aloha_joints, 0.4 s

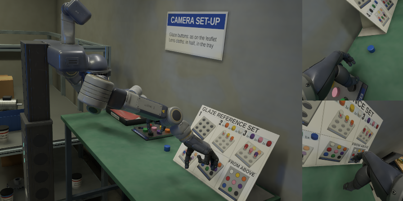R joints 106 96 -111 100 64 -33 47, 379 -563 107, 8 0 -100, 82 -57 7, 83, tips 14 -2 124, 23 95 126, 6 95 126, -10 40 66, -22 39 59. L joints 10 40 -61 93 23 -71 21, 479 -82 64, 5 -7 -100, -78 62 -8, 43, tips 15 -18 124, 24 -76 126, 6 -76 125, -10 -40 66, -22 -39 60. Torso joints 606. Base. Camera -327 -1313 627, 51 82 -26, 86 -51 6
[0.171, 0.698, -1.070, 1.632, 0.410, -1.243, 0.369, 0.45, 0.015, -0.018, 0.124, 0.024, -0.076, 0.126, 0.006, -0.076, 0.125, -0.010, -0.040, 0.066, -0.022, -0.039, 0.060, 1.853, 1.680, -1.930, 1.745, 1.126, -0.582, 0.813, 0.86, 0.014, -0.002, 0.124, 0.023, 0.095, 0.126, 0.006, 0.095, 0.126, -0.010, 0.040, 0.066, -0.022, 0.039, 0.059, 0.606, 0.000, 0.000, 0.000]

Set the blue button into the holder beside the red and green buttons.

[-0.095, 0.789, -1.025, 1.461, 0.319, -1.229, 0.585, 0.45, 0.015, -0.018, 0.124, 0.024, -0.076, 0.126, 0.006, -0.075, 0.125, -0.010, -0.040, 0.066, -0.021, -0.039, 0.060, 1.854, 1.681, -1.930, 1.746, 1.127, -0.582, 0.812, 0.86, 0.015, -0.002, 0.124, 0.024, 0.095, 0.126, 0.006, 0.095, 0.126, -0.010, 0.041, 0.065, -0.021, 0.039, 0.059, 0.606, 0.000, 0.000, 0.000]
